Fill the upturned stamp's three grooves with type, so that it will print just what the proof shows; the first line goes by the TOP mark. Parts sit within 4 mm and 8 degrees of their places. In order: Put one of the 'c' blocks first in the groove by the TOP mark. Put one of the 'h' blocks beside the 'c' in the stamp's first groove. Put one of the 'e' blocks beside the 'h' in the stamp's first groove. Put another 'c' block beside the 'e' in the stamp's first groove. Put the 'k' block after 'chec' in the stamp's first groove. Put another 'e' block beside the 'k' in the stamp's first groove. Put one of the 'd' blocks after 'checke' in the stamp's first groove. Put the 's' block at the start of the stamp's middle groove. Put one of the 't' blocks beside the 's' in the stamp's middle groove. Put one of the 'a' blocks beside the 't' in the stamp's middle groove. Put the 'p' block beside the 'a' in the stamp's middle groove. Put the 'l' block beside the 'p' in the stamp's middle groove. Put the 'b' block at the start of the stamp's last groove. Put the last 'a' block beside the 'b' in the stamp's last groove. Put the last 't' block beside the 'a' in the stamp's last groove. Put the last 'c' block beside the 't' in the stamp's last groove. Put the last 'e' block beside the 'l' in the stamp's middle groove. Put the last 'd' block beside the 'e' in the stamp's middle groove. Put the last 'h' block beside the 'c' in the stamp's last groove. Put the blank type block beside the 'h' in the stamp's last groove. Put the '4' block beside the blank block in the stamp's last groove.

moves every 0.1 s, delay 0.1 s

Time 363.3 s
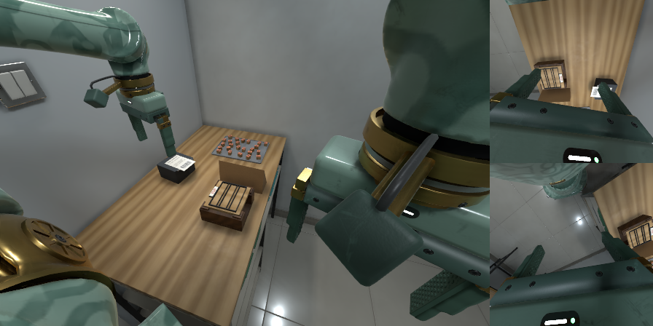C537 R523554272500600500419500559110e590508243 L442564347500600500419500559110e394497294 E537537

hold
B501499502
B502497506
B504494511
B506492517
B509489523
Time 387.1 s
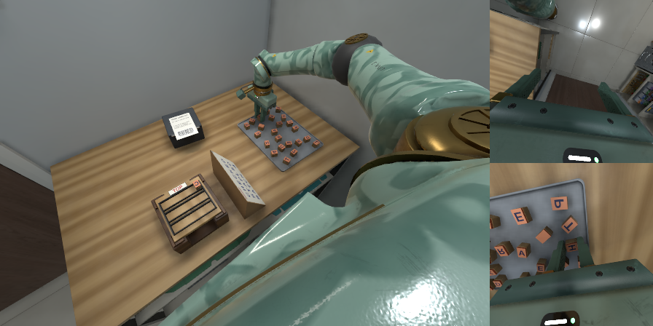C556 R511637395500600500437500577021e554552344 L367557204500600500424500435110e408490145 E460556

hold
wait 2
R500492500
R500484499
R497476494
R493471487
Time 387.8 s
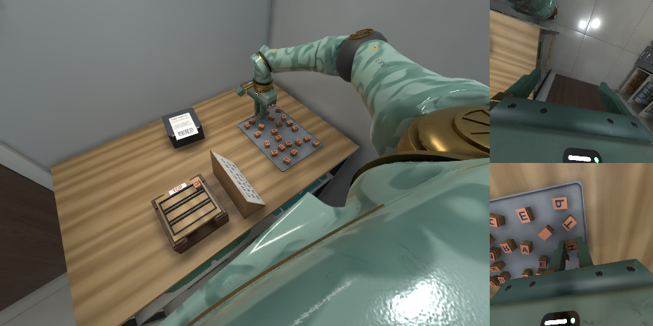C556 R511633395500600500437500577021e555550344 L367557204500600500424500435110e408490145 E460556

R485470473
R476471459e513480499
R470473449500501500500
R469474446499502500500
R468475445
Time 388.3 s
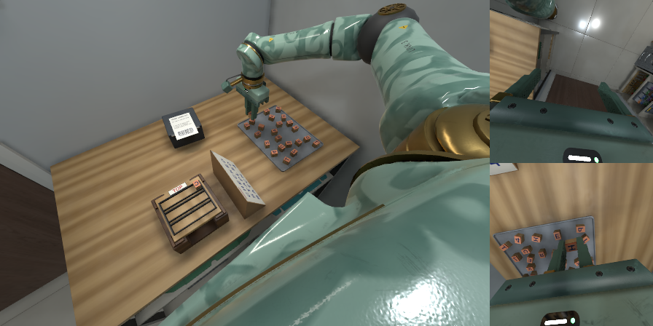C556 R500618376500600501437499578021e562541344 L367557204500600500424500435110e408490145 E460556

R468476445
R468477445499501500500
R467480445
R467488445499501500500
R468495445499501500500
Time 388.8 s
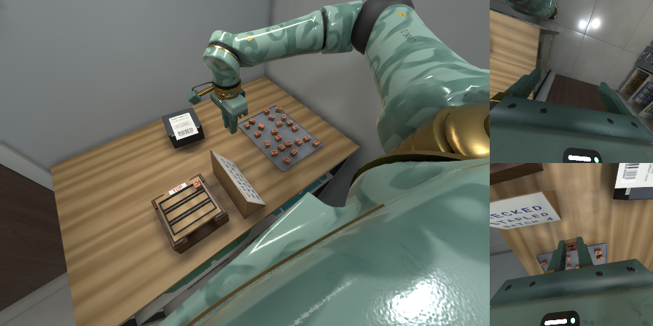C556 R484606348500600501439499579021e556536345 L367557204500600500424500435110e408490145 E460556

R468499445499501500500
R468500446499501500500
R468500446500501500500
R470501449500501500500
R474506455499501501500
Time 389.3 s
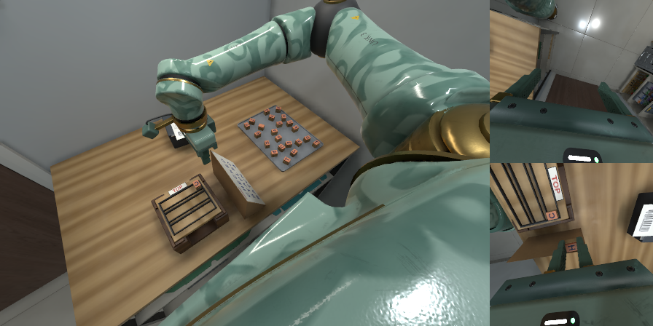C556 R467606319501600501441500580021e536537346 L367557204500600500424500435110e408490145 E460556

R479511463499501501500
R487515477
R493516488
R498511496
R500505499
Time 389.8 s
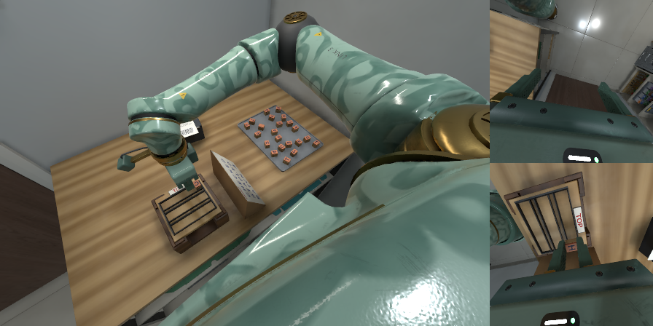C556 R459613305500600500441500581021e520543342 L367557204500600500424500435110e408490145 E460556

hold
hold
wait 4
R500501501
R500503501
R501506501
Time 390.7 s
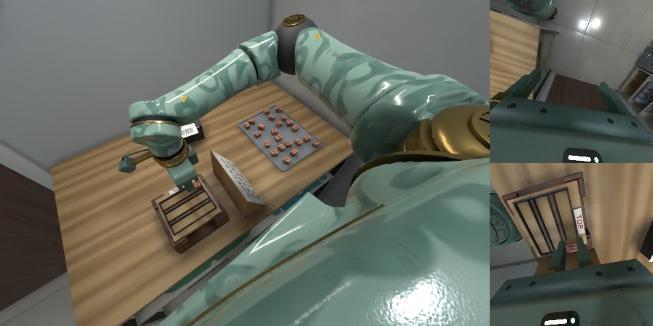C556 R459614305500600500441500581021e520544342 L367557204500600500424500435110e408490145 E460556

R501508500
R502508501
R502508501
R502508501
R501509500
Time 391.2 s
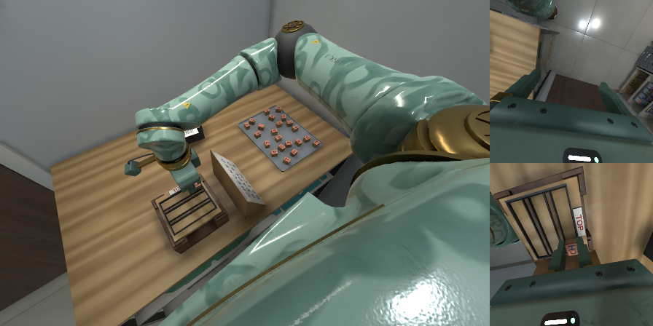C556 R459618306500600500441500581021e521546342 L367557204500600500424500435110e408490145 E460556

R501511500
R501512500
R501511500
hold
hold
R501505500
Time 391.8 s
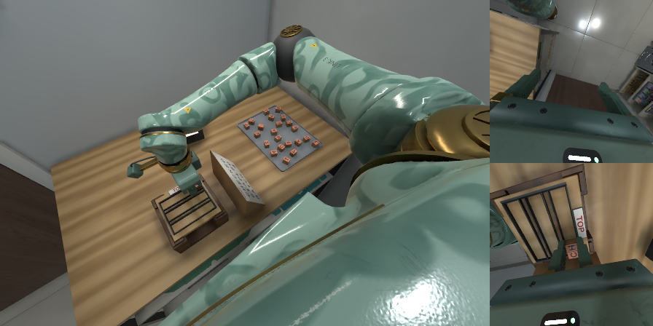C556 R459620306499600500442500581021e520548342 L367557204499600500424500435110e407490146 E460556

R501500500500500499510
R501499500500500499505
hold
hold
hold
